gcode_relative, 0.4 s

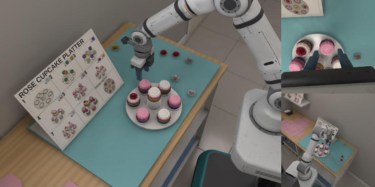R 596 -50 134, -1 0 -100, -21 -98 0, 50. Camera 325 736 1096, 20 -56 -80, -95 -32 -1

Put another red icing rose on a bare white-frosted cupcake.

G91 G1 X-7.8 Y-95.5 Z7.0
